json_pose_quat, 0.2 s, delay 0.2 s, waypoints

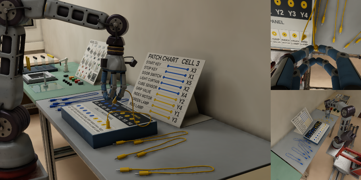R 656 -245 193, -17 -1 -99, 12 -99 -1, 9, tips 18 -12 147, 18 13 146, -18 6 146, -18 -7 146. Base. Camera 201 -1403 510, 42 88 -23, 90 -44 -6
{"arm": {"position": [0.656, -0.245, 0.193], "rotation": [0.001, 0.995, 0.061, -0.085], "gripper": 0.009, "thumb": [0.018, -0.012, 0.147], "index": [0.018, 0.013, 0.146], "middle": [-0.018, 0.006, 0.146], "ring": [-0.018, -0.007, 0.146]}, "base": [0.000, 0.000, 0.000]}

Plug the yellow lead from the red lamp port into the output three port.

{"arm": {"position": [0.715, -0.193, 0.191], "rotation": [-0.016, 0.996, 0.059, 0.071], "gripper": 0.000, "thumb": [0.018, -0.005, 0.144], "index": [0.018, 0.003, 0.142], "middle": [-0.018, -0.002, 0.142], "ring": [-0.018, 0.002, 0.142]}}
